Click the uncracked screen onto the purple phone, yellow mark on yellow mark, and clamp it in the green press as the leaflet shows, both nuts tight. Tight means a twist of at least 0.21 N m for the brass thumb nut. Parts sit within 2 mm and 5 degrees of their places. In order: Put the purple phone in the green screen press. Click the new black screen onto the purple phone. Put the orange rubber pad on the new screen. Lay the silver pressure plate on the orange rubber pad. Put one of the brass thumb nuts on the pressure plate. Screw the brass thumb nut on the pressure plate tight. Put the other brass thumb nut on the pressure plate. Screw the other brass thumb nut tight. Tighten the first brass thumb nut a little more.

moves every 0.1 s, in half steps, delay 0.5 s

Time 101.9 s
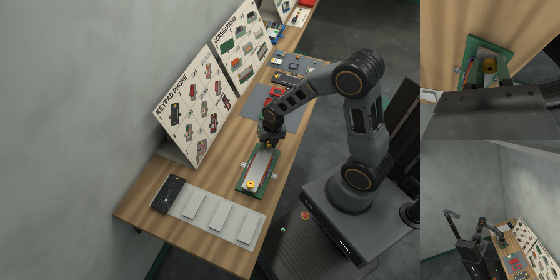C552 R553752432500600500599500515027e589634398

R500502500500618500500
R500502500500618500500
R500502500500616500500
R502502499500616500500
R502502499500618500500
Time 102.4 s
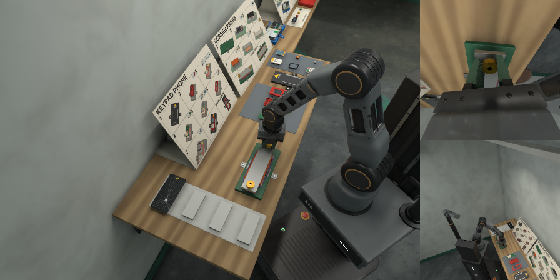C552 R553752432500600500593500464027e589634398

R502502499500618500500
R501502497499616498500
R501502497499616498500
R503502496500618500500
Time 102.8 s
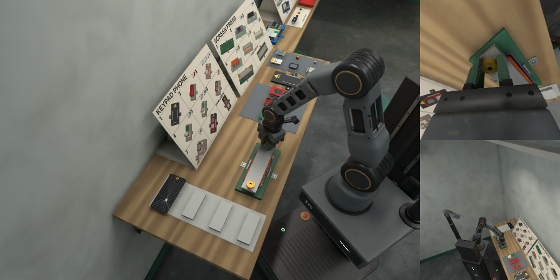C552 R553752432499600500536500407027e589634398

R503502496500618500500
R503502496499616498500
R503502496499616498500
R500502496500616500500
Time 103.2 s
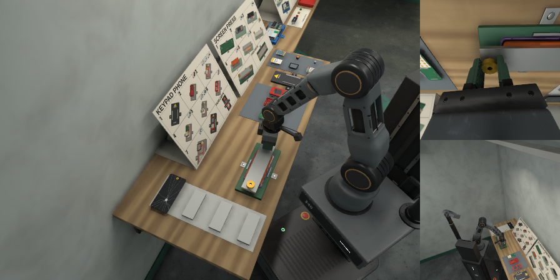C552 R553752433500600500454500411027e589634398

R500502496500616500500
R500502496500616500500
R500502496500618500500
R500502496500618500500
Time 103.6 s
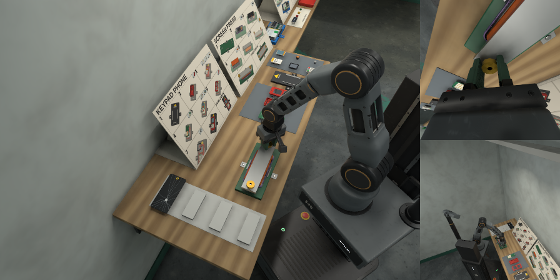C552 R553752433500600500403500475027e589634398

R498502496500616500500
R498502496500616500500
R498502496500616500500
R498502496500616500500
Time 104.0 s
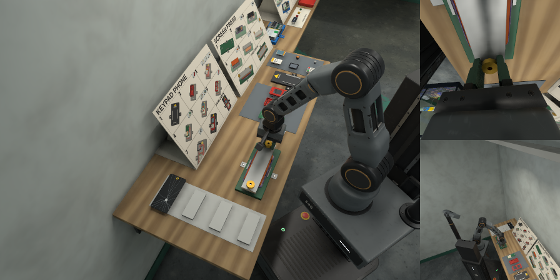C552 R553752433500600501417500556027e589634398

R496502497500616500500
R496502497500610500511
R497502499500570500500
R497502499500528500500
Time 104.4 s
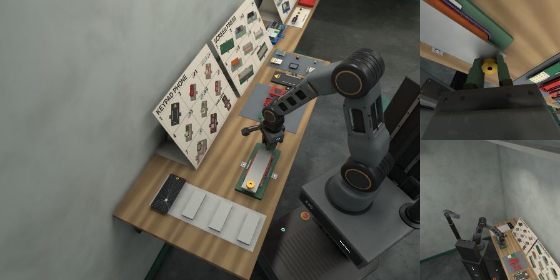C552 R553752433500600500486500599027e589634398

hold
hold
hold
hold
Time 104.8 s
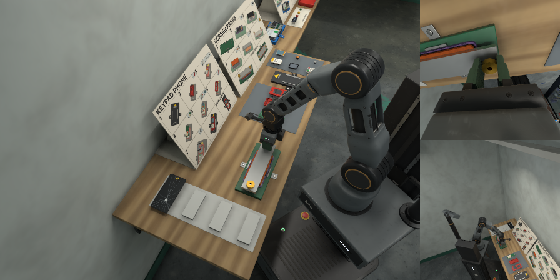C552 R553752432500600500552500585027e589634398

hold
R500500500500452500500
R500500500500406500500
R500500500500384500500
R500500500500382500500
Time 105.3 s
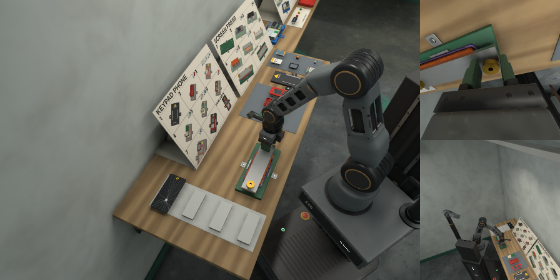C552 R553752432500600500556500583038e589634398

R500500500498382501500
R500498500498384501500
R500498500500384500500
R500500500500382500500
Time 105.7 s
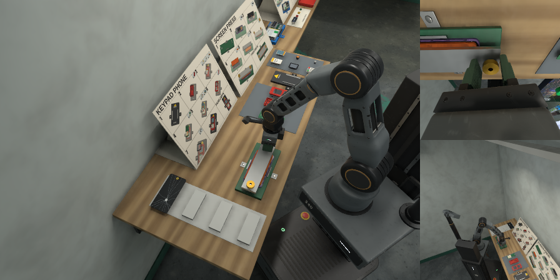C552 R553753432500600500517500599038e589634398

R500500500500382500500
R500500500500384500500
R500500500500384500500
R500500500500382500500
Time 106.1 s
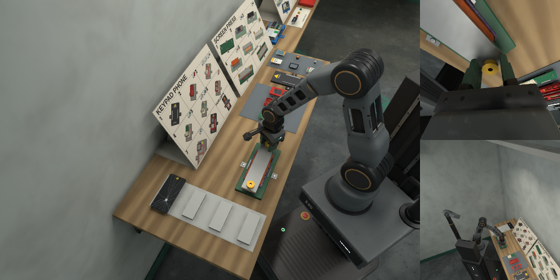C552 R553752432500600500430500571038e589634398

R500500500500382500500
R500500500500382500500
R500500500500382500500
R500500500500384500500
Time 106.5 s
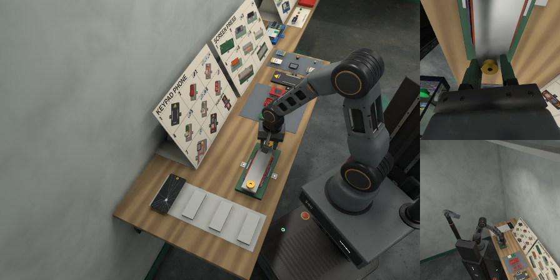C552 R553752432500600500400500495038e589634398

R500500500500384500500
R500500500500382500500
R500500500499382498500
R500498500500384500500
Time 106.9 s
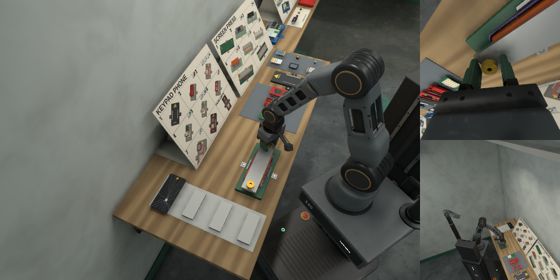C552 R553752432500600500438500421038e589634398

R500498500500384500500
R500500500500382500500
R500500500500382500500
R500500500500382500500
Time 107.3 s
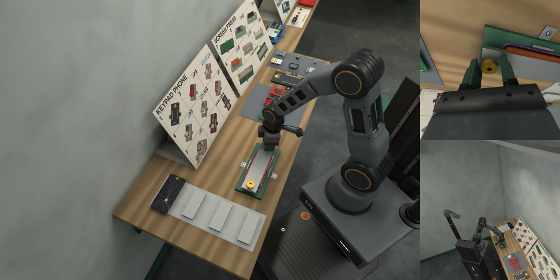C552 R553752432500600500518500402038e589634398

R502500499500384500500
R499500498500390500482
R500500500500430500500
R500500500500472500500
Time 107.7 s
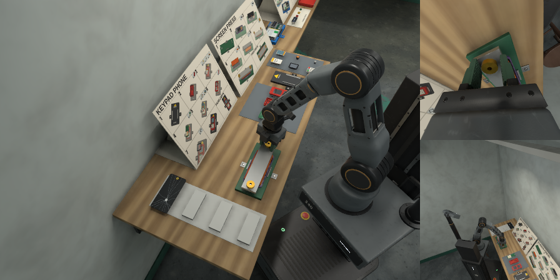C552 R553752432500600500585500448038e589634398

hold
hold
hold
hold
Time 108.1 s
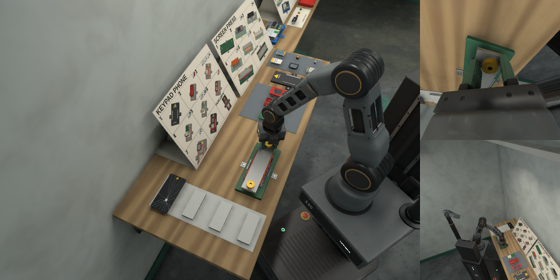C552 R553752432500600500599500517036e589634398

R500500500500502500490
hold
hold
hold
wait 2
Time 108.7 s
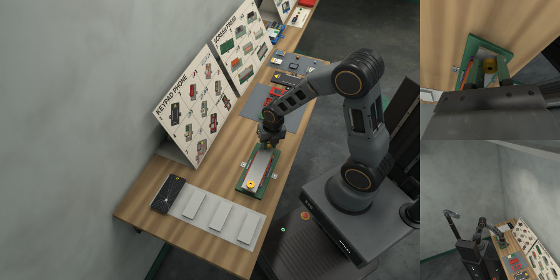C552 R553752432500600500598500519027e589634398

R500500500500546500500
R500500500500594500500
R500500500500616500500
R500500500500616500500
R500500500500616500500
R500500500500616500500
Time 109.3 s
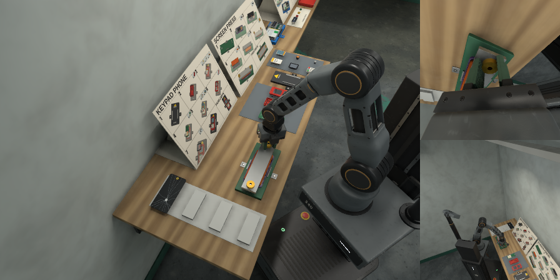C552 R553752432500600500600500507027e589634398

R502500499500618500500
R502500499500618500500
R502500499500618500500
R501500497500616500500
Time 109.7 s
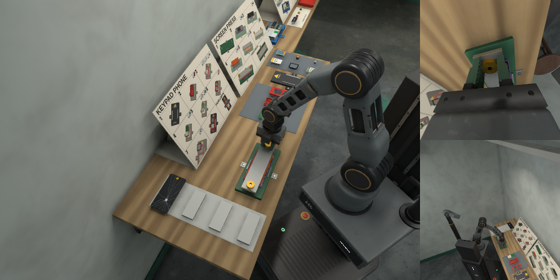C552 R553752432500600500572500431027e589634398

R501500497500616500500
R501500497500618500500
R503500496499618498500
R503500496499616498500
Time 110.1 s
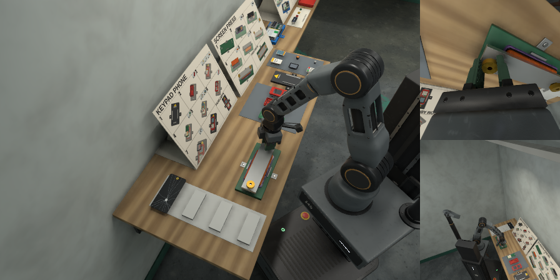C552 R553752433500600500496500400027e589634398

R503500496500616500500
R500500496500618500500
R500500496499618498500
R500500496500616500500
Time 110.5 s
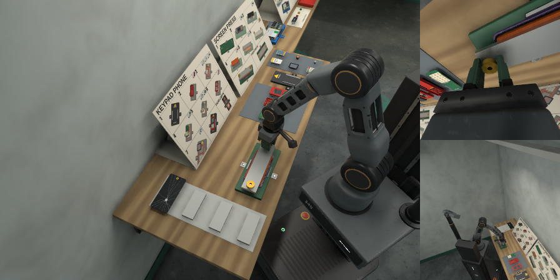C552 R553752433500600500423500437027e589634398

R500500496500616500500
R500500496500618500500
R498500496500618500500
R498500496500616500500
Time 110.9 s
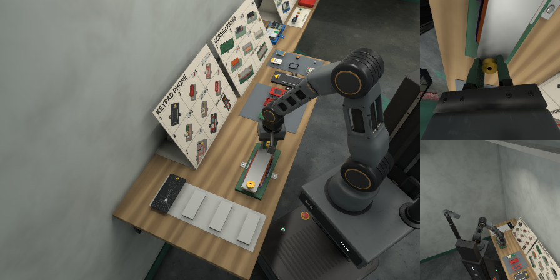C552 R553752433500600500401500516027e589634398

R498500496500616500500
R498500496500618500500
R498500496500618500500
R496500497500610500511
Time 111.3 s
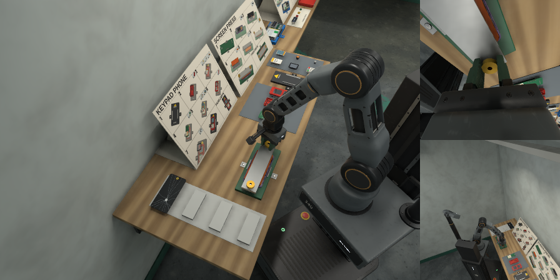C552 R553752433500600501446499584027e589634398

R497500499500570500500
hold
hold
hold
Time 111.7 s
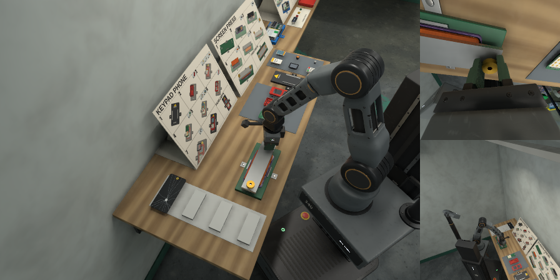C552 R553752432500600500527500596027e589634398

hold
hold
hold
R500500500500454500500
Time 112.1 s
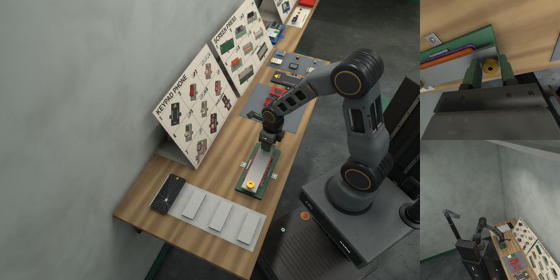C552 R553752432500600500556500583038e589634398

R500500500500406500500
R499500498500384500500
R500498500498384501500
R500500500498384501500
R500500500500382500500
R500500500500382500500
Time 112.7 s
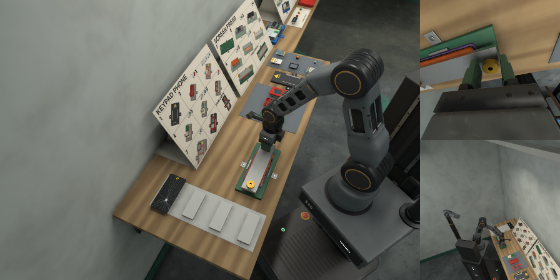C552 R553752432500600500536500593038e589634398

R500500500500382500500
R500500500500384500500
R500500500500384500500
R500500500500382500500
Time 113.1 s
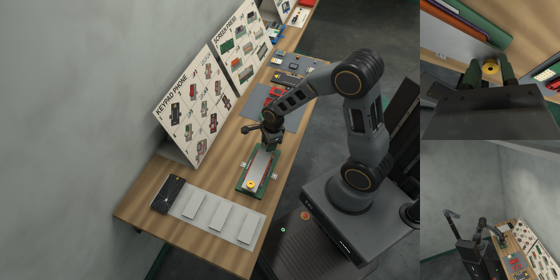C552 R553752432500600500455500589038e589634398

R500500500500382500500
R500500500500384500500
R500500500500384500500
R500500500500382500500
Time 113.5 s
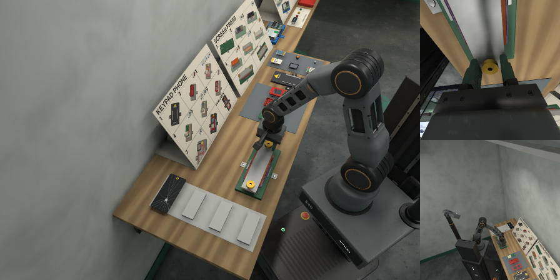C552 R553752432500600500403500525038e589634398

R500500500500382500500
R500500500500382500500
R500500500500384500500
R500500500500384500500
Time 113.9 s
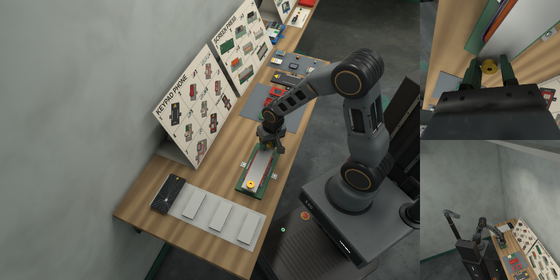C552 R553752432500600500417500444038e589634398

R500500500500382500500
R500500500502382499500
R500500500502382499500
R500498500500384500500
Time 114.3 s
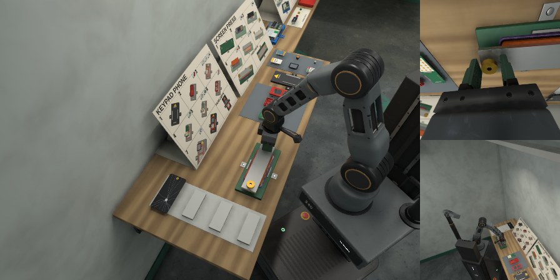C552 R553752432500600500487500401038e589634398

R500498500500384500500
R500500500500382500500
R499502498500390500482
R500500500500430500500
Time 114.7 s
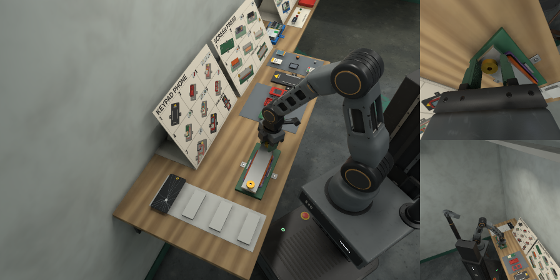C552 R553752432500600500566500425038e589634398

hold
R502500499500496500500
hold
hold
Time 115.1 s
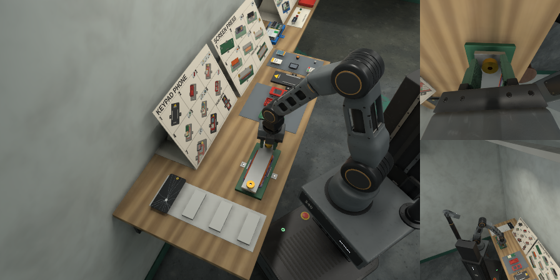C552 R553752432500600500600500499038e589634398

hold
hold
R500500500500548500490
R500500500500594500500
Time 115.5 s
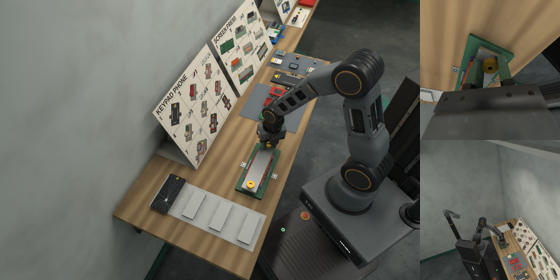C552 R553752432500600500598500520027e589634398

R500500500500616500500
R500500500500616500500
R500500500500618500500
R500500500500618500500
R502500499500618500500
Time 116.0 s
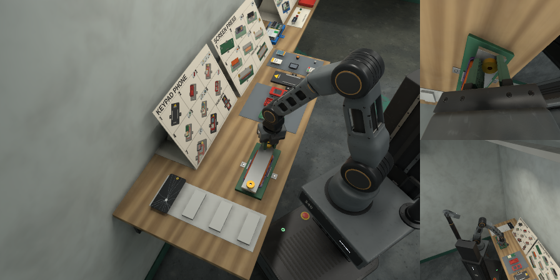C552 R553752432500600500600500498027e589634398

R502500499500616500500
R502500499500616500500
R502500499500618500500
R503500496500618500500
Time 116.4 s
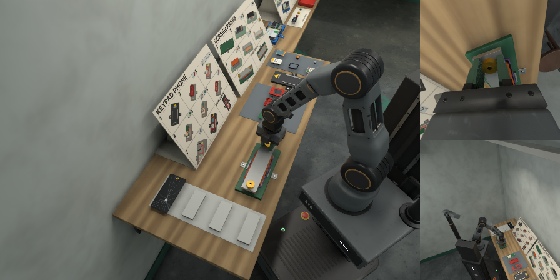C552 R553752432500600500565500424027e589634398

R503500496500618500500
R503500496500618500500
R503500496500618500500
R502500495500618500500
